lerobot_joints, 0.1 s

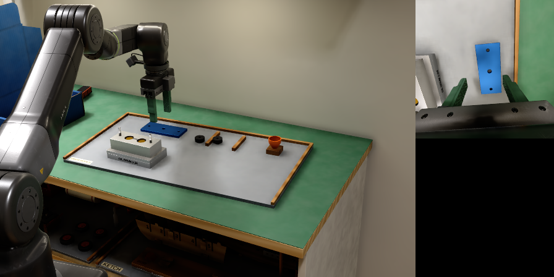R joints -7 71 30 0 79 -74, 800 21 73, 0 0 -100, 99 -16 0, 67. Torso joints 467. Camera -561 -582 720, 85 29 -44, 30 -95 -4
{"j1.pos": -6.7, "j2.pos": 71.1, "j3.pos": 29.6, "j4.pos": -0.1, "j5.pos": 79.3, "j6.pos": -74.3, "grip.pos": 61, "t1.pos": 467.4}

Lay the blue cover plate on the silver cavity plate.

{"j1.pos": -6.4, "j2.pos": 74.5, "j3.pos": 25.3, "j4.pos": 0.3, "j5.pos": 80.0, "j6.pos": -75.2, "grip.pos": 61, "t1.pos": 467.5}
